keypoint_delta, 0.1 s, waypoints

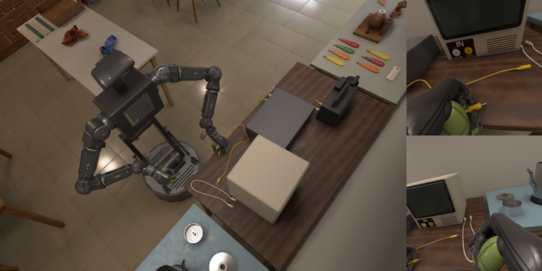R -329 1350 515, 69 64 35, 54 -13 -83, 0, tips 21 44 80, 17 48 124, 6 44 75, -10 41 66, -22 39 60. L -104 1504 691, -15 91 -39, -94 0 34, 2, tips 17 -33 106, 18 -57 108, 7 -44 74, -10 -40 66, -21 -39 59. Base. Camera 1501, -12 87 48, 99 14 0

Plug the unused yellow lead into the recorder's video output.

R501500501t501501501i499500500m500500500r500500500l500500501 L500501501503500497495500500t504473481i506524480m500500496r500500496l501500497 B500499500
